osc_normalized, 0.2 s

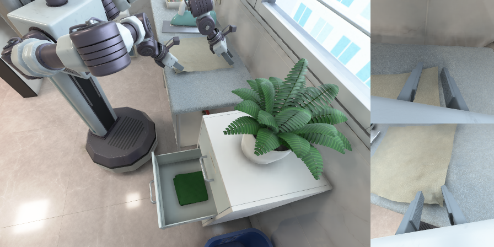R 448 149 433, 37 55 -75, 83 -55 0, 40. L 675 283 432, 64 19 -75, 29 -96 0, 41. Camera 694 -490 962, -17 53 -83, 94 34 2

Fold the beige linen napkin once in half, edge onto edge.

[0.003, 0.007, -0.077, -0.004, 0.005, 0.001, 0.30, 0.002, 0.003, -0.076, 0.004, -0.011, -0.007, 0.31]
